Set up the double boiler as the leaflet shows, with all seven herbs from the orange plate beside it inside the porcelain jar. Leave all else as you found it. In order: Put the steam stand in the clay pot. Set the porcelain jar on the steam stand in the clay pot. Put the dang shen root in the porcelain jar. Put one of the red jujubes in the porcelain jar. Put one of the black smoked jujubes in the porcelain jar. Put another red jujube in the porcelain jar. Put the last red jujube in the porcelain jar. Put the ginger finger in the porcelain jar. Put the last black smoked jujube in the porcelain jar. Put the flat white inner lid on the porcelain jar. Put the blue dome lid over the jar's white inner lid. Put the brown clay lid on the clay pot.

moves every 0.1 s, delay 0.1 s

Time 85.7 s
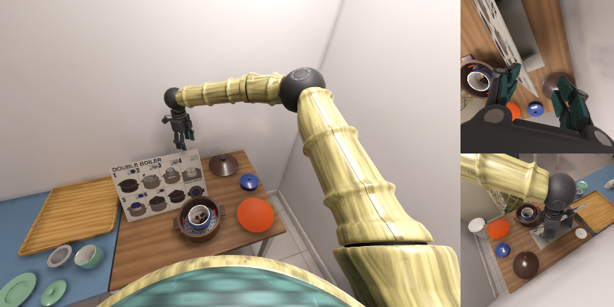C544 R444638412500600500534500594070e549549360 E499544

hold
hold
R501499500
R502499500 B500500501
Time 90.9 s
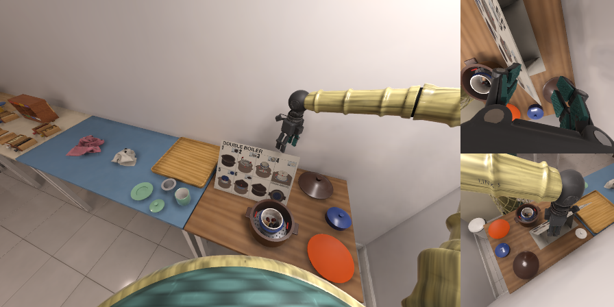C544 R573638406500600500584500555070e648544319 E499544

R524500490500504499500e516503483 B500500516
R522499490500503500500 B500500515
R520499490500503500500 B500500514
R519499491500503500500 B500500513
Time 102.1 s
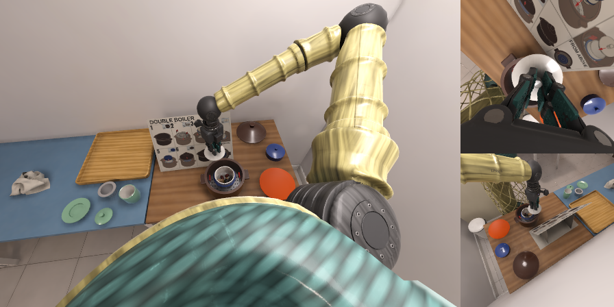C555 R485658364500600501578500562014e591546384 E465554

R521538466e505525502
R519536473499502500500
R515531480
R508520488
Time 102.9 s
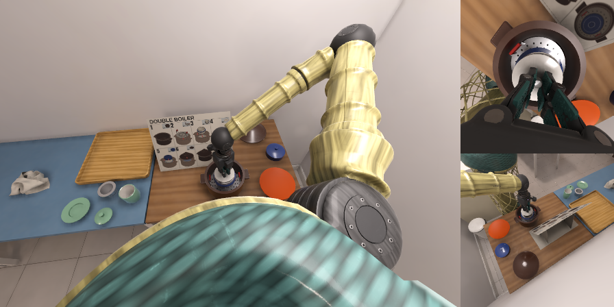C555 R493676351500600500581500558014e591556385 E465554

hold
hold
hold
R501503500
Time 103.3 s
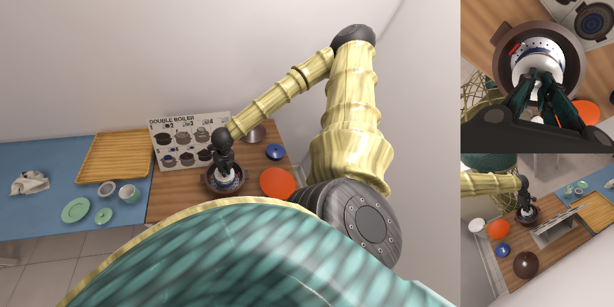C555 R493676351500600500581500558014e591556385 E465554

R501507501
R501510501
R500510500500500500516
R500507500
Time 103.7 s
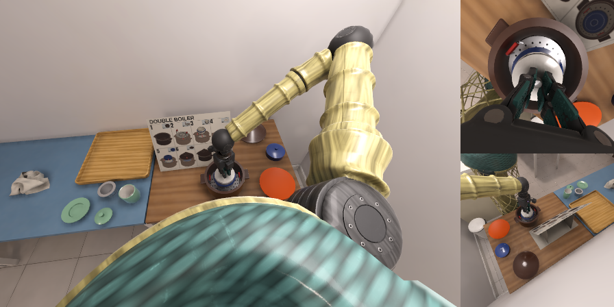C555 R494680351500600500581500558017e590558386 E465554

hold
hold
hold
hold
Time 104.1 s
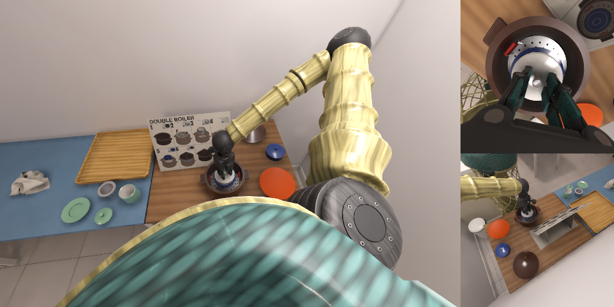C555 R494680351500600500581500558030e590558386 E465554

R501490501500500500540
R506481503500501500500e518493492
R519477510501502500500e538495483
R532480518500502500500e554500473
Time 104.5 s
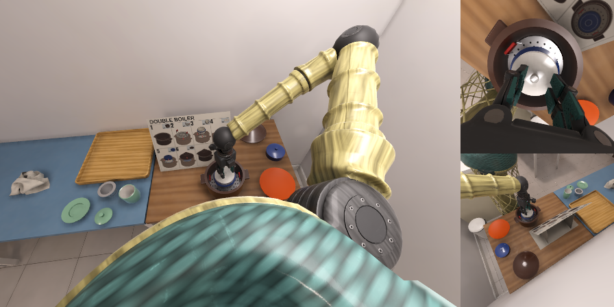C555 R498675353500600500582500557069e599557382 E465554

R541486524500503500500e565509464
R544492527500503500500
R546498527500503499500
R546501528500503499500
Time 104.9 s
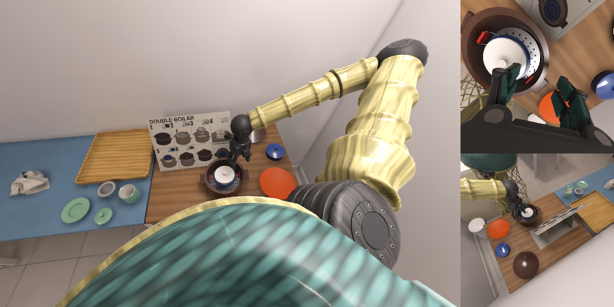C555 R519670366500600500585501553070e626562364 E465554

R546504528501503499500
R547506528501503499500
R547508528501503499500e539536453
R547510528500503499500
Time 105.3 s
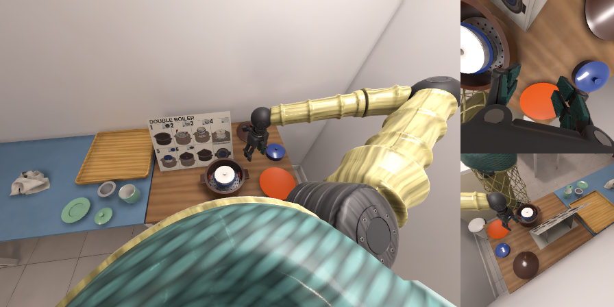C555 R536672376499600500587501550070e647578343 E465554

R546511528500503499500
R546512528501503499500
R546513527501503499500
R545514527501503499500
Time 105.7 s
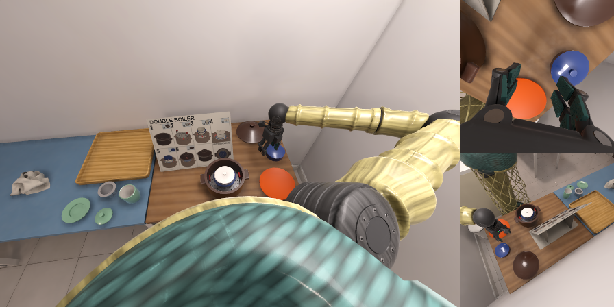C555 R559678389499600499589501546070e656590327 E465554

R540512524501503499500
R532510520
R520507513501501499500
R508503505
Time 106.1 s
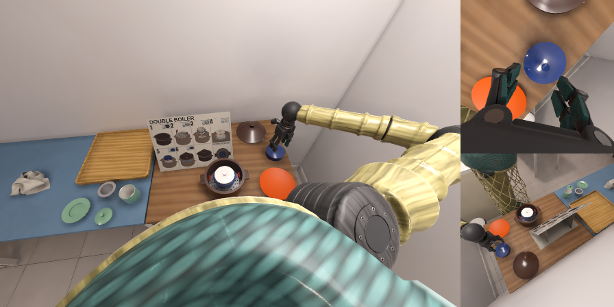C555 R570683396499600500590501544070e658593320 E465554

R501500501
hold
hold
R499499499
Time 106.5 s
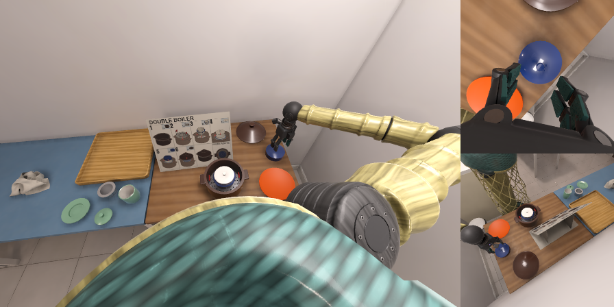C555 R570683396500600500590500544070e658593320 E465554

hold
hold
R498507505500500500468
R496515509
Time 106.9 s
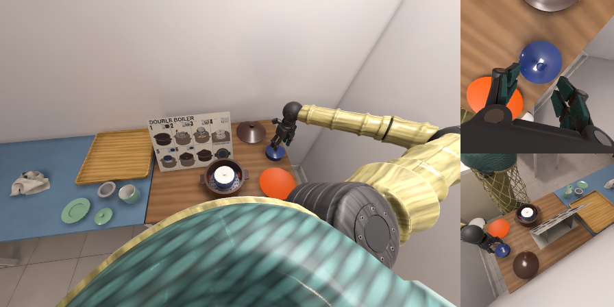C555 R570683397500600500590500544064e658592321 E465554

R496522510
R497525508
R499521504
R499513501
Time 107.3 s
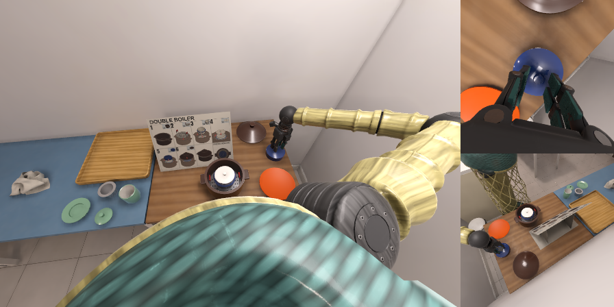C555 R569693400500600500590500544038e654587330 E465554

R499506499
hold
hold
R498498499500500500472
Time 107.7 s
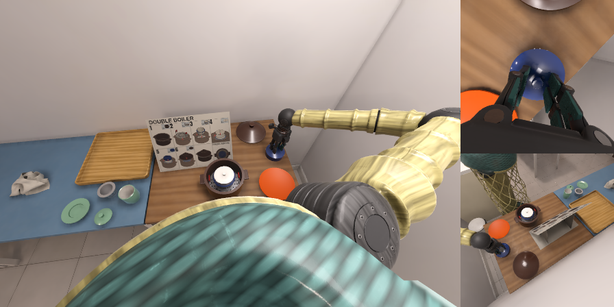C555 R568695400500600500590500544038e653586330 E465554

hold
R499499499
hold
hold
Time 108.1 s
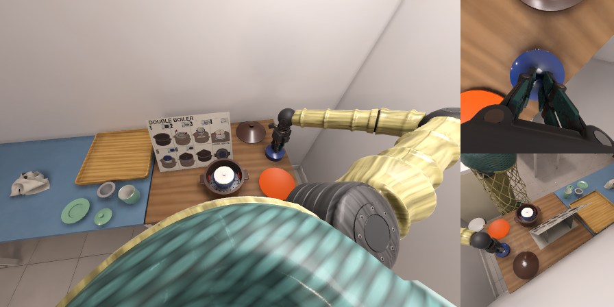C555 R568695400500600500590500544016e653586330 E465554

hold
R498488499500500500493
R495476497e506508488
R485467490e504507491
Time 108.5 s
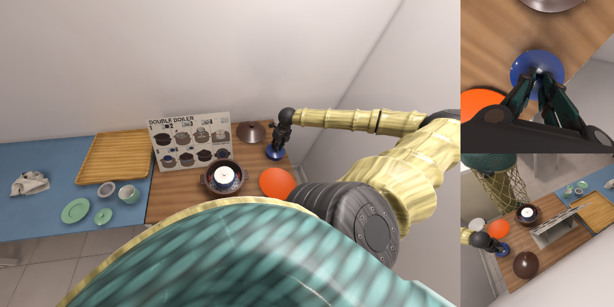C555 R568690399500600500590500544016e654588328 E465554

R473464482e501504497
R465464478
R460467475
R457471472
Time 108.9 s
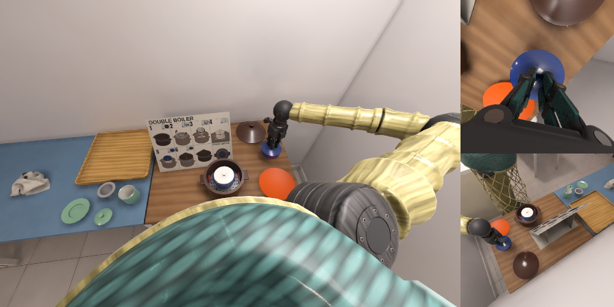C555 R554676391500600500590500544016e653588329 E465554

R456473471
R456476471
R456478471
R455481471
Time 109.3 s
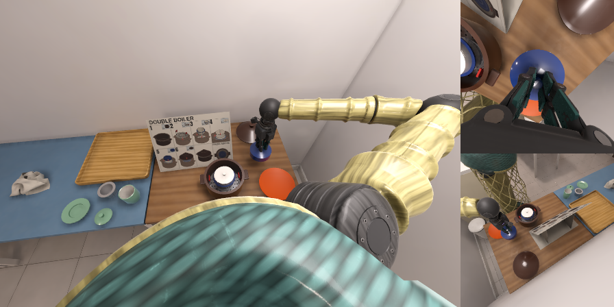C555 R536665379500600501590499544016e647578342 E465554

R455483471
R455486470
R455488470
R453491469
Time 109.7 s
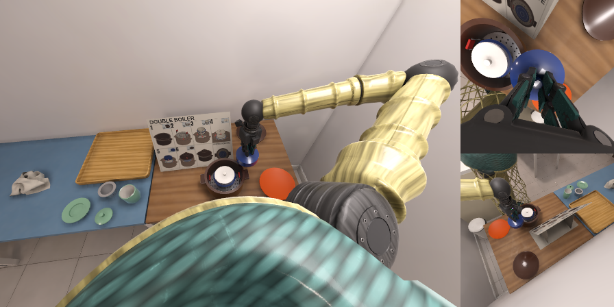C555 R517659367500600500590499544016e631562360 E465554

R451495468e440467543
R453502468e435475540
R458510471e436485535
R471518480
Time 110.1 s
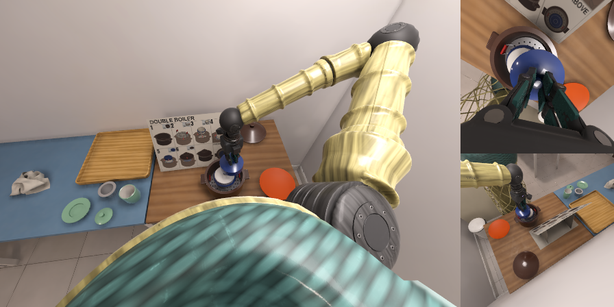C555 R498660354501600500590499544016e604551379 E465554

R484521490
R494516496
R498508498
hold
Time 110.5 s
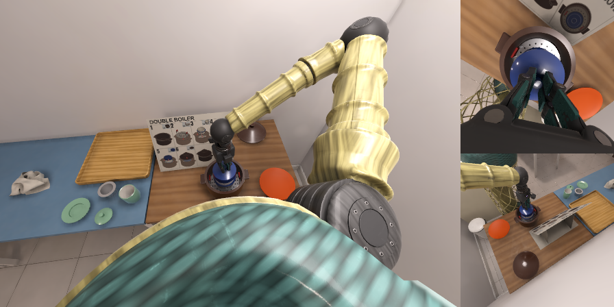C555 R493667351500600500590500544016e595552383 E465554

R500500500
hold
hold
hold
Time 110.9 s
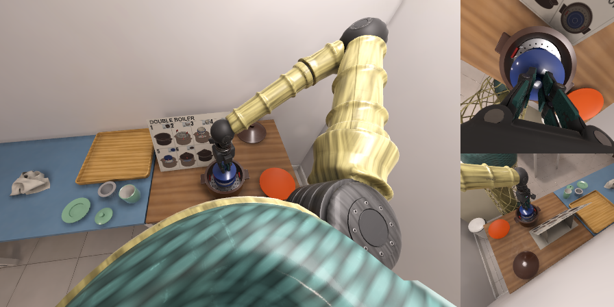C555 R494667351500600500590500544016e595552383 E465554

R499510500
R499520499
R499521499
R500515500500500500516e494509503
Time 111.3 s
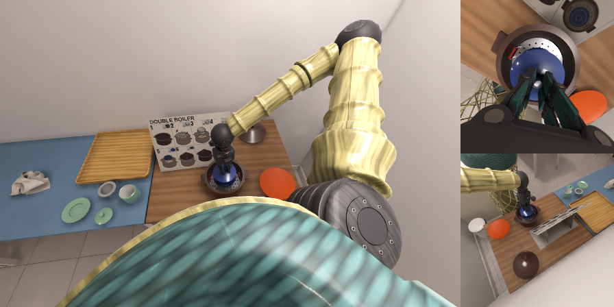C555 R494674351500600500590500544016e592554384 E465554

R501508500e498507501
hold
hold
R499500499
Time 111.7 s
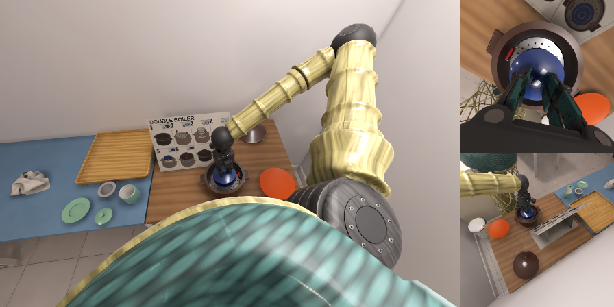C555 R494676352500600500590500544032e592556385 E465554

hold
hold
hold
R501490501500500500540
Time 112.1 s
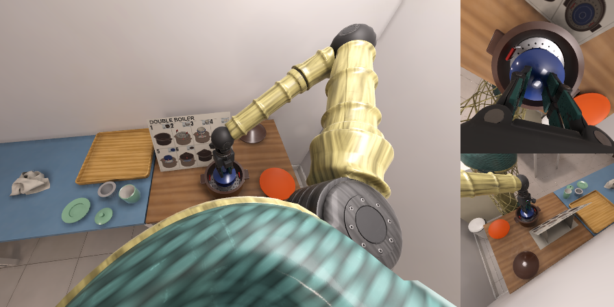C555 R494675351500600500590500544032e591556385 E465554

R503482505500500500540
R511478516501500500540
R519480528500500500525e540496480
R524485538e546503476
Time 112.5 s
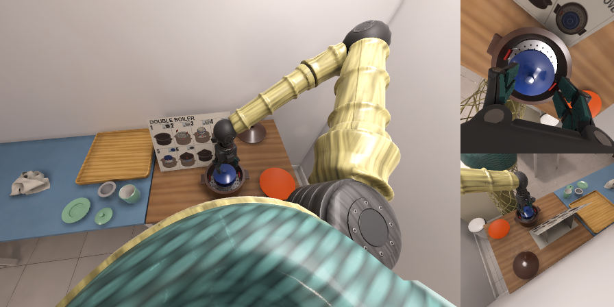C555 R500666360500600500590501544080e603553380 E465554

R526491542e541507477
R526495544e537510478
R525498545501500499500e531510481
R525500546e524510484
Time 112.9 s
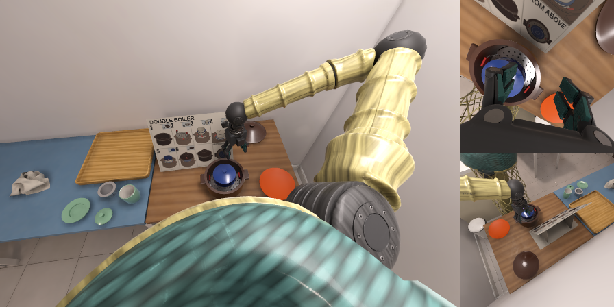C555 R511664379499600500590501544080e620557369 E465554

R525502546e518509487
R525504546
R524504546
R524505546
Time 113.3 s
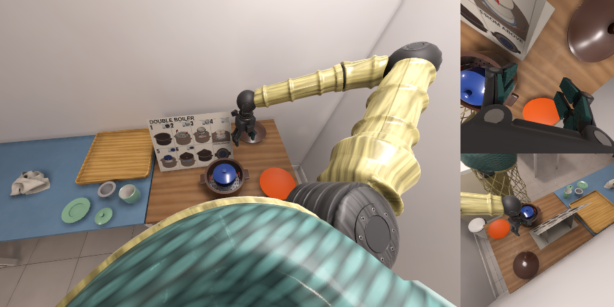C555 R521666397500600499590501544080e627560364 E465554

R523506546
R523507546
R523508547e498502502
R522509547e494501505
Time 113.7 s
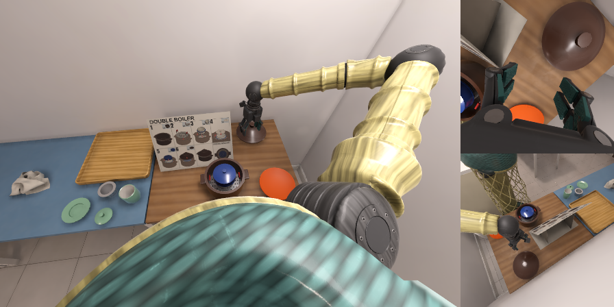C555 R531669417500600500590501544080e627561364 E465554

R521509545e493500506
R518508540
R515507532
R509504520
